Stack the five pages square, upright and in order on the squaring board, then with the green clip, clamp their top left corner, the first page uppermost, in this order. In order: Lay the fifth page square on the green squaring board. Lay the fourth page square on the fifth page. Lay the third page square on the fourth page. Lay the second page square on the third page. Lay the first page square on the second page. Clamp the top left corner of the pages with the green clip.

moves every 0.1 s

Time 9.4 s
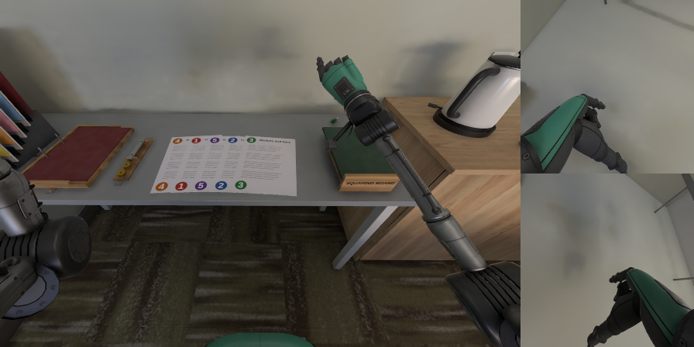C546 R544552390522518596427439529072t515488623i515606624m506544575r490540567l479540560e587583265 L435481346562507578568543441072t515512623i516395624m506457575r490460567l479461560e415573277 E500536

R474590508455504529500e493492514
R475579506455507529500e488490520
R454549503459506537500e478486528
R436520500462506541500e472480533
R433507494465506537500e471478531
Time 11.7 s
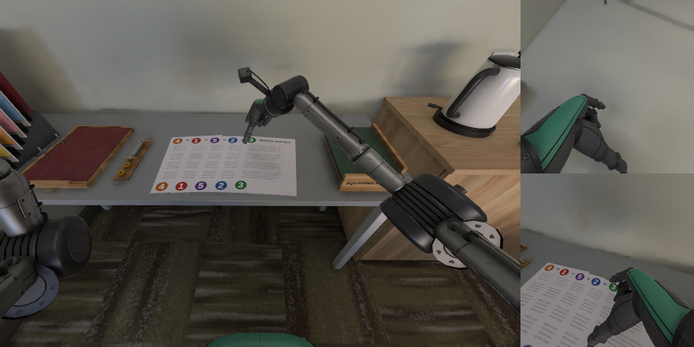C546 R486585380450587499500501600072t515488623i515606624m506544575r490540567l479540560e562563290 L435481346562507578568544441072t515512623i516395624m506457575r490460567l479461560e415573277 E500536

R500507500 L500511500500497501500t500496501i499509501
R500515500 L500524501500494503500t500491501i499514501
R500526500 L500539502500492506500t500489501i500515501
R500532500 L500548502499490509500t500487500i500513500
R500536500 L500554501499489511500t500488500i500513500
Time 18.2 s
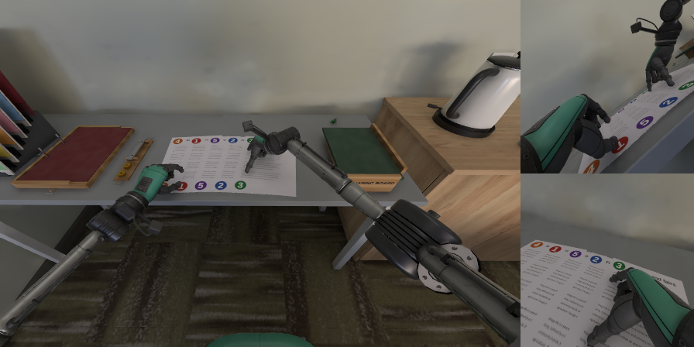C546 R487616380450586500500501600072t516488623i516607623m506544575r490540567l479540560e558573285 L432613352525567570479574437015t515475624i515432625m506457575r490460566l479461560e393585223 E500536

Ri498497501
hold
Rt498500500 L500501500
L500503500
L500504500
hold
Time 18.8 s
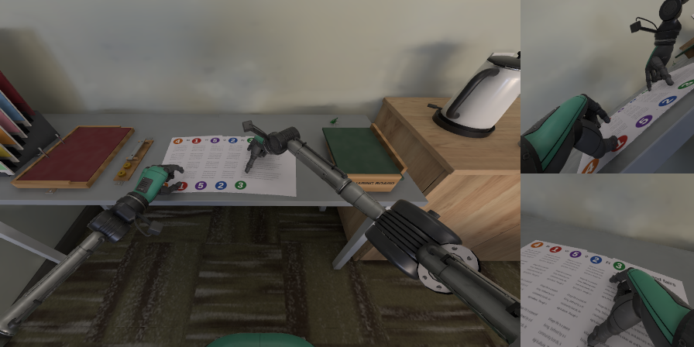C546 R486616380450586500500501600072t515488623i515606624m506544575r490540567l479540560e558573285 L432614352525567570479575437014t515474624i515432625m506457575r490460566l479461560e393586223 E500536

hold
Rt499499500i498497501
hold
R501503499
R501503497 L500501501
R501503492t499500500 L500502501t500503501
R500503484
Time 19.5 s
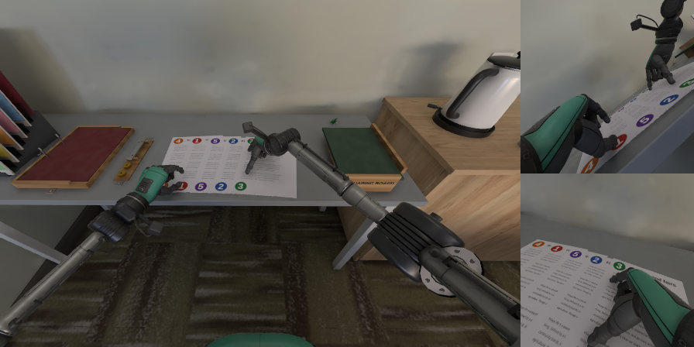C546 R487616378450587500501500600072t515487623i515606624m506544575r490540567l479540560e559574284 L432614352525567570479574437013t515472624i515432625m506457575r490460566l479461560e393586223 E500536

R499503477 Lt500504501
R499503474t499500500 Lt500505501
R499503473498499500500 Lt500506501
R500503473
R500503474 Lt500507501
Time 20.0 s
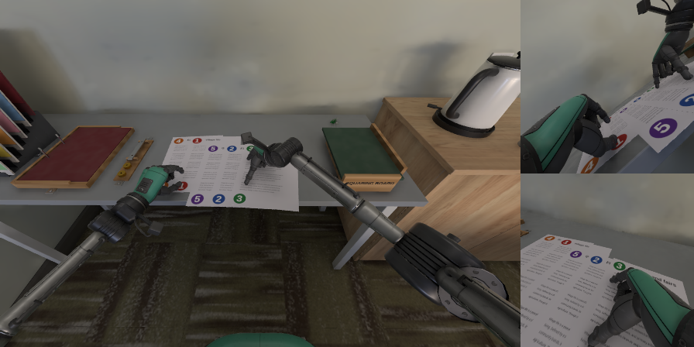C546 R487616365450586499500501600072t515488623i515606623m506544575r490540567l479540560e567580278 L432614352525567570479574437013t515472624i515432625m506457575r490460566l479461560e393586223 E500536

R499503476
R499500482i500496501 L500498501t500507501
R500495491 L500492500t500508501
R508491497499501500500 L502488495501501500500
R520490500t501500500i500499500e517495498 L503486486504502499500t500502500
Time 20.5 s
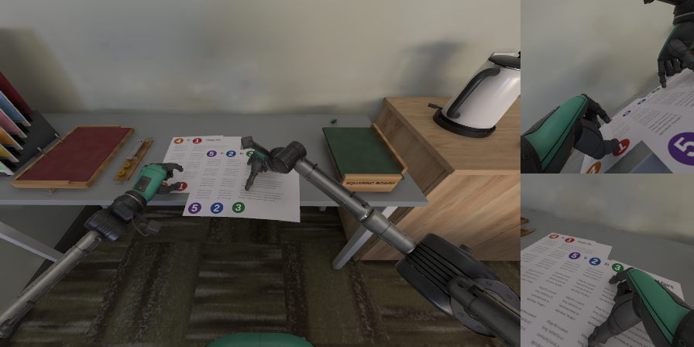C546 R489614359450587499501502600070t514488623i515602624m506544575r490540567l479540560e572583274 L433611350525566571478575437020t515480625i515432625m506457575r490460566l479461560e392585222 E500536

R533494501500502500500i500503499e524494495 L506490473507503497500t500496499
R539498502500502500500 L510496459510505495500
R533504501 L511502450512506495500
R520509501500501500500i501501500 L511504447513506494500t500498500
R508510500 L510509452513507494500
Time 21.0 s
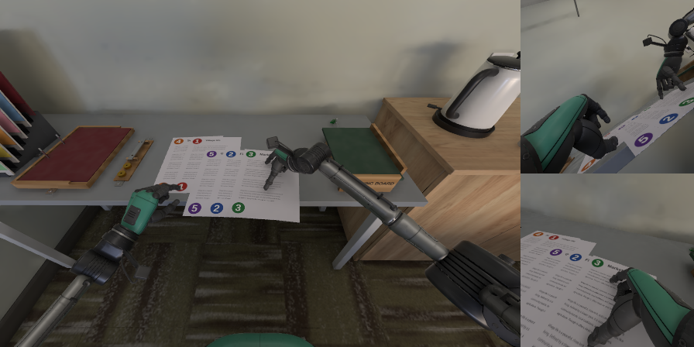C546 R503616360450587501504501600072t515488623i515605624m506544575r490540567l479540560e582582271 L438609328537549579480587455016t515475624i515432625m506457575r490460566l479461560e401589202 E500536

R502507500 L508517460514507494500
R500504500 L505524471513507494500
R500503500 L503527482511506495500
R500503500499500500500i499500500 L501522492507505496500
L500512498
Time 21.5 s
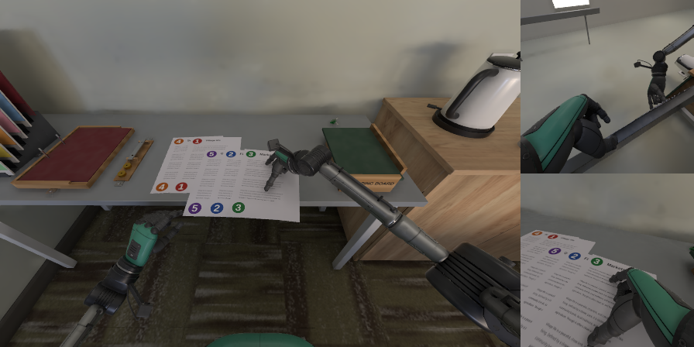C546 R503617360450586501504501600072t515488623i516606624m506544575r490540567l479540560e582582270 L441619317548531582484595473015t515475624i515432625m506457575r490460566l479461560e410593198 E500536

L500503500501501499500
hold
hold
Ri498500500
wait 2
L508501509t500497500i500503500
L515502518t500495500i500504500
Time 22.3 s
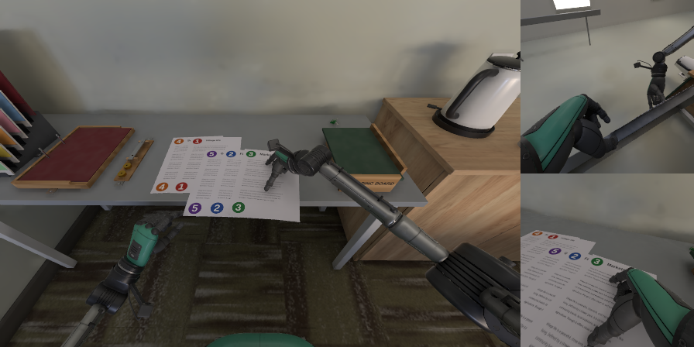C546 R503617360450586501504501600072t515488623i516605624m506544575r490540567l479540560e582582270 L441620317549531582484595474015t515475624i515432625m506457575r490460566l479461560e411594199 E500536

L517502523i500504500
L514501522t500496500i500504500
L509500514t500496500i500504500
Ri498501499 L504499506t500496500i500504500
L501500502t499496500i500505500
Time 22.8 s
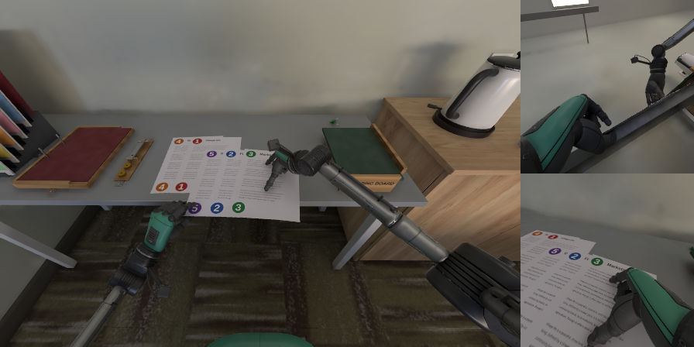C546 R503616360450586501504501600071t515488623i515605624m506544575r490540567l479540560e582582270 L448620327549531582484595473004t515467624i516439625m506457575r490460566l479461560e413597206 E500536

Lt499496500i500505500
Lt500496500i501505500
Lt500496500i500505500
Lt500496500i500505500
Ri498503499 Lt500496500i501505499
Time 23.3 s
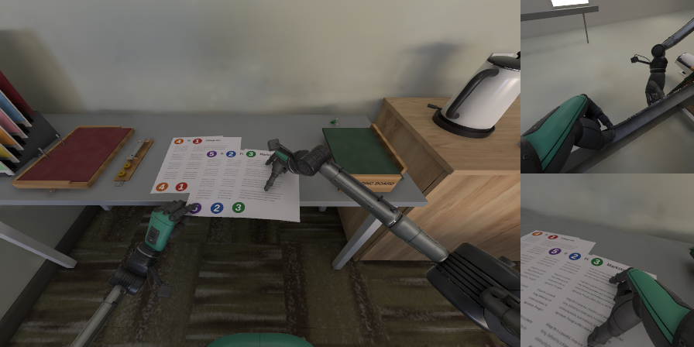C546 R503616360450586501504501600071t515488623i515604624m506544575r490540567l479540560e582582270 L448620327549531582484595473000t515462625i516446626m506457575r490460566l479461560e413597207 E500536

Lt500495500i501506499
L500500500t500493499i501506498
Ri498502499 Lt500492499i500502499
Ri498502499 Lt501495498i501505498
Lt501491497i502510497m500500498r500500498l500500499
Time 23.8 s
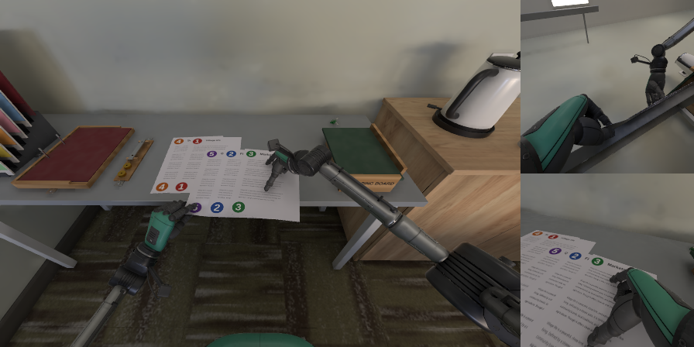C546 R503617360450586501503501600072t515488623i515606623m506544575r490540567l479540560e582582270 L448620327549531582484595474000t515459625i516444626m506457575r490460566l479461560e413597207 E500536

Lt502488495i503515495m500500497r500500497l500500497
Lt501486495i502515495m500500497l501500497
L500501500m500500497r500500497
Ri499500500 Lm500500497r500500497l501499498
Lm500500497l500500498
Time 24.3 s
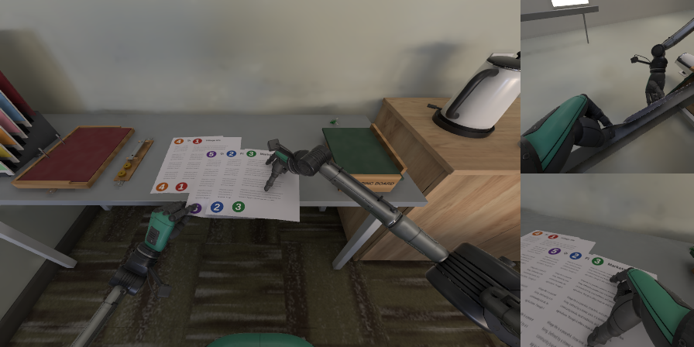C546 R503617360450586501503501600072t515488623i515607623m506544575r490540567l479540560e582582270 L448620327549531582484595474000t515461625i516447626m506457570r491460562l479460556e413597207 E500536

Lm500500497r500500497l500500498
Ri499499500 Lm500500497l500500498
R500503501 L497499501t501486495m500500497r500500497l500499498
R500503504 L494496501t501487495i502513495m500500497r499499498l500499498
R500503508t499500500 L487491501499499501500t501487496i502512496r499499498l500499498
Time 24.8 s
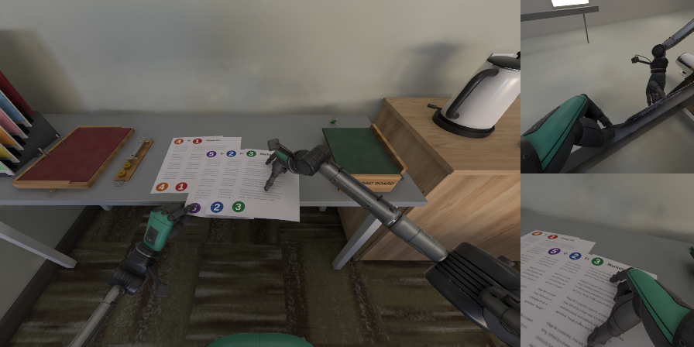C546 R503617361450586501504501600072t515488623i515606623m506544575r490540567l479540560e582582271 L446620327549531582484595474000t515461625i516447626m506456565r490460558l479460553e413597207 E500536

R500503512i498499500 L479484501497498502500t501487496m500499498
R500503515 L472477503495496503500r500499499l500499499
R500503516t500501500 L467471505492494503500m500499499
R500503516 L465468507491493504500t501487496r500498499
R501503516 L463466507490492505500
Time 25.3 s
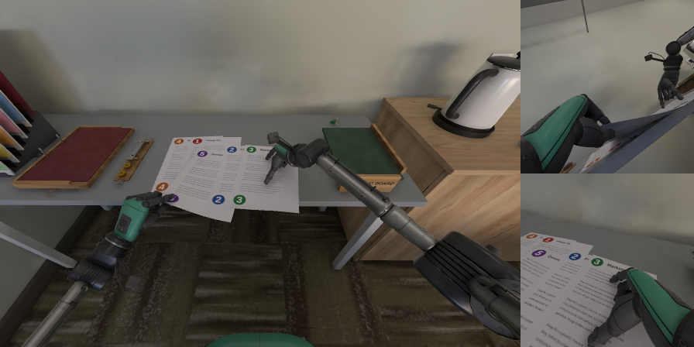C546 R503616368450586501503501600071t515488623i515605624m506544575r490540567l479540560e578580275 L432608329540542581482591462000t515461625i516447626m506455563r490458556l478458551e402589202 E500536

R501503517i499499500 L465466509490492505500i502511496
R500503517i499498500 L470466512490492505500
R500504515i499498500 L480465519491491504500
R500504511i499497501 L493464527493491503500
R501502507i499497501 L504462535494492502500
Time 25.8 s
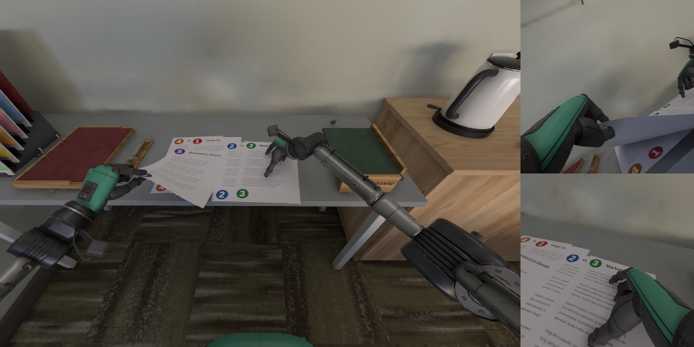C546 R504616376450586501503501600069t515488623i515602624m506544575r490540567l479540560e573578279 L419591337525557578482582445000t515460625i516446626m506455563r490458556l478458551e387576205 E500536

R501499503i499496501 L511462541494492501500
R501493501i499497501 L514462543495492501500
R502482499500501500500i500497501 L515463541495492501500
R508473494502503500500i500501500 L515462540495492501500
R519469485504507499500i501507498e528500488 L514461540495492501500e502490556
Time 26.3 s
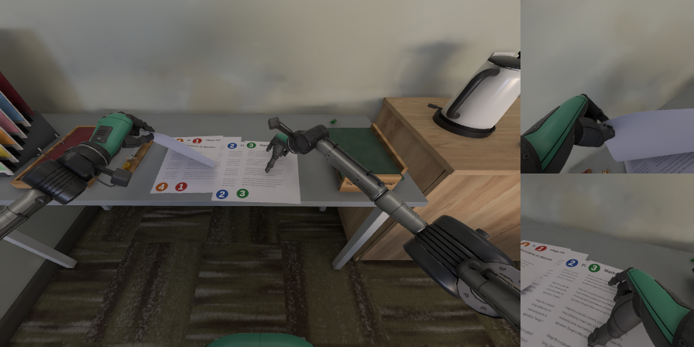C546 R505610375450587503505500600067t515488623i515597626m506544575r490540567l479540560e575576278 L424572357513566574489575435000t515460625i516446626m506455563r490458556l478458551e380568229 E500536

R530470478507509499500i500508498e538502479 L516460539495493501500e510495556
R537472473509510498500 L518460536495495501500
R541474469510510497500 L520456528496498502500
R542475468510508495500 L523452515497503502500
R542476468510506494500 L525449505498506501500
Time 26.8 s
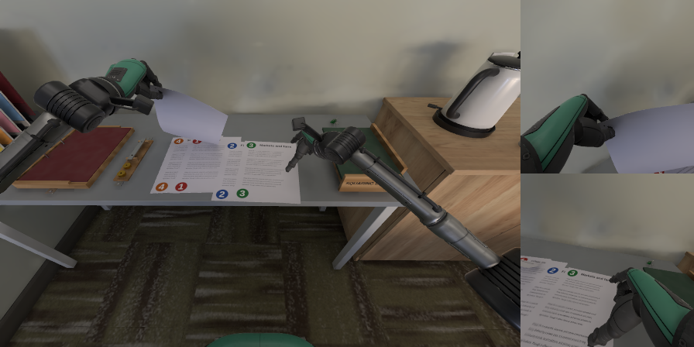C546 R524596363456587524522484596071t515488623i515606624m506544575r490540567l479540560e595577264 L432551373507572569492570429000t515460625i516446626m506455563r490457556l478458551e385563254 E500536

R543478468509503493500 L525448500498508500500
R544480468509501492500 L525447498498509500500
R545482468508498491500e544465460 L525447498498509501500
R546484468506495490500e545451458 L526450498498508501500
R547485468504492489500e542435457 L530456498498508500500
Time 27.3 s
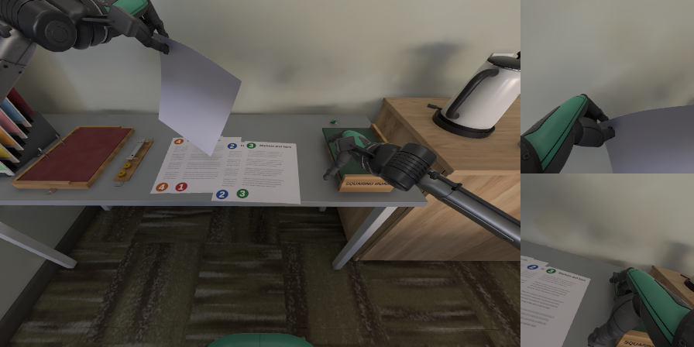C546 R544587349468587538520467592071t515488623i515606624m506544575r490540567l479540560e617563245 L443527373515574565483567428000t515460625i516446626m506455563r490457556l478458551e390553268 E500536

R546488469503490489500e535417458 L536467499499507500500
R545489471501489489500 L544481501500505500500
R546492474501490490500e507402466 L550491503501504500500
R549496480502492491500e496423470 L554497503501504499500
R554500485504495492500e493454469 L556499503501504499500
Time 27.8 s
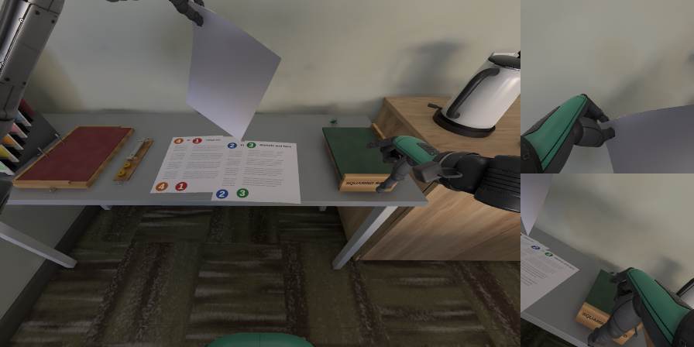C546 R568582334478590538498461592071t515488623i515606624m506544575r490540567l479540560e626520226 L465515373521575562475566429000t515460625i516446626m506455563r490457556l478458551e403548281 E500536

R557502488505497493500 L557499503501504499500
R557504489507499494500 L557499503501504500500
R556504490507500494500 L556497503501504500500
R552506491507500494500 L555499502501504499500
R546505492506499494500 L555499503501504499500e536492512
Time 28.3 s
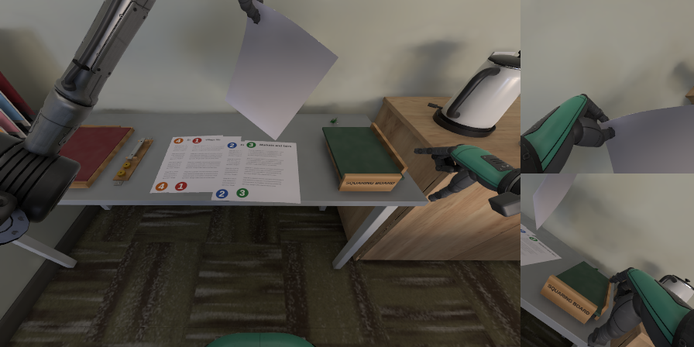C546 R600583329488587548489451586071t515488623i515606624m506544575r490540567l479540560e625520210 L497514375527574561470567432000t515460625i516446626m506455563r490457556l478458551e421546291 E500536

R535504494505499496500 L556499503501504499500e537490510
R520502497502500497500 L557498503501504499500e536485509
R508502499 L557500503501504499500e537485507
R502501499 L556499503501504500500
L556499503501504500500
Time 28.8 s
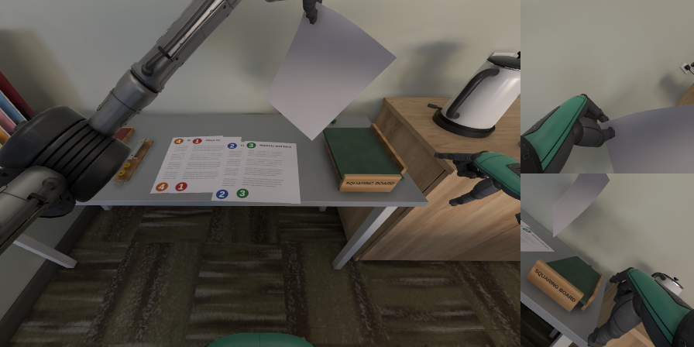C546 R610584328492585551486448584071t515488623i515606624m506544575r490540567l479540560e625526205 L527514378531574560466568435000t515460625i516446626m506455563r490457556l478458551e441539295 E500536

R500499500501500500500 L557499502502504499500e540481500
L557501502502504499500e536471498
L553502503501504499500e534466495
L547504504501503499500e536469492
L542506504501503499500e535475488
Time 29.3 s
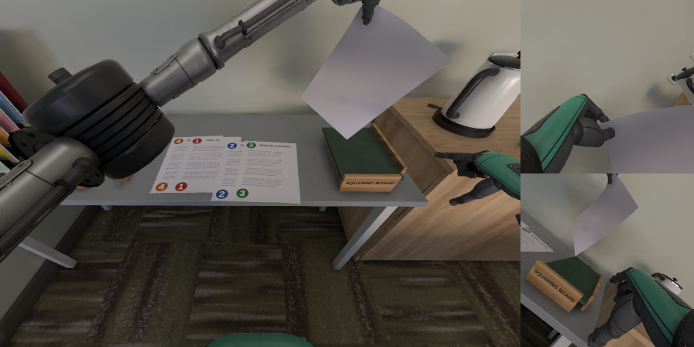C546 R610584328492585552486447584071t515488623i515606624m506544575r490540567l479540560e625527205 L554515380536572559462569438000t515460625i516446626m506455563r490457556l478458551e460526293 E500536

L536507503e534481486
L526506503501502499500e528487488
L517504503e520492489
L507501502
hold
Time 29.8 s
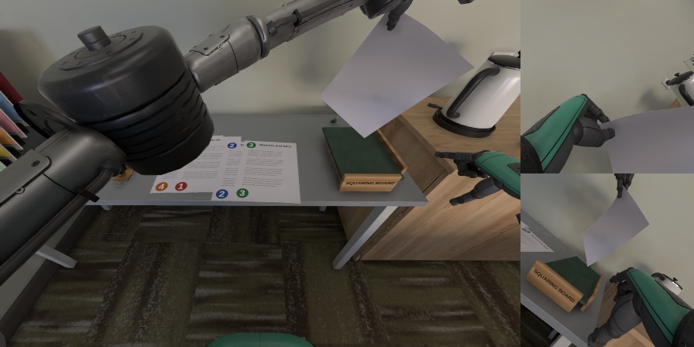C546 R610584328491585552486447584071t515488623i515606624m506544575r490540567l479540560e624527205 L567517381538571559461570441000t515460625i516446626m506455563r490457556l478458551e473519288 E500536

hold
hold
hold
hold
hold
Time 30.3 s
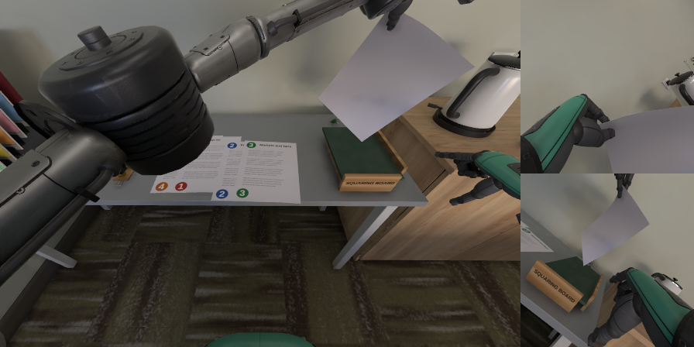C546 R610584328491585552486447584071t515488623i515606624m506544575r490540567l479540560e624527204 L567517381538571559461570441000t515460625i516446626m506455563r490457556l478458551e473519288 E500536

hold
hold
hold
hold
hold
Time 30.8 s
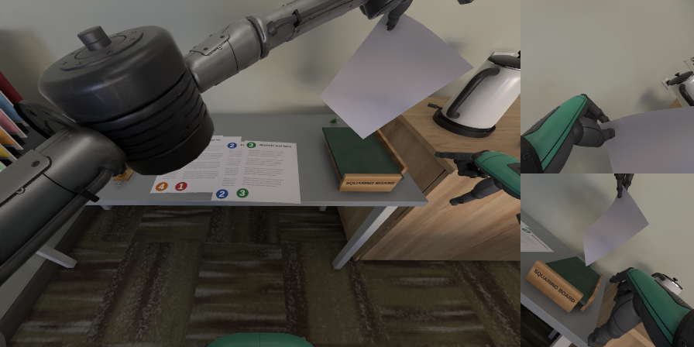C546 R610584328491585552486447584071t515488623i515606624m506544575r490540567l479540560e624527204 L567517381538571559461570441000t515460625i516446626m506455563r490457556l478458551e473519288 E500536

hold
hold
hold
hold
hold
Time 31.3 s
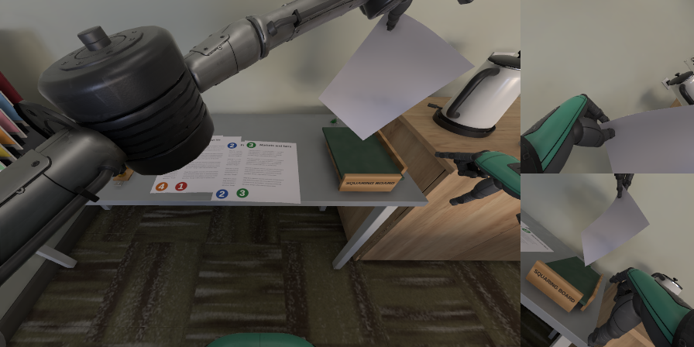C546 R610584328491585552486447584071t515488623i515606624m506544575r490540567l479540560e624527204 L567517381538571559461570441000t515460625i516446626m506455563r490457556l478458551e473519288 E500536

hold
hold
hold
hold
hold
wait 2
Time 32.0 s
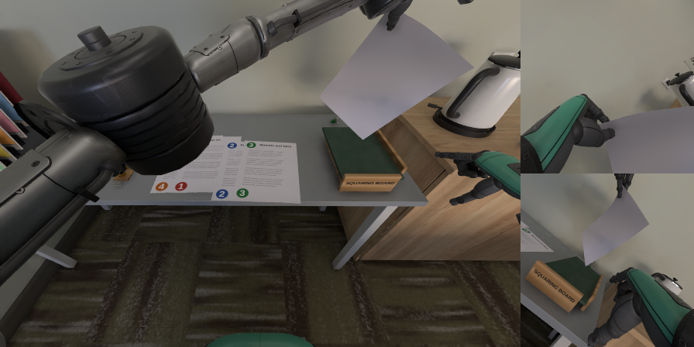C546 R610584328491585552486447584071t515488623i515606624m506544575r490540567l479540560e624527204 L567517381538571559461570441000t515460625i516446626m506455563r490457556l478458551e473519288 E500536

hold
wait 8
L500500499
L499505495
L497511490e483500508
L493520483e471498511
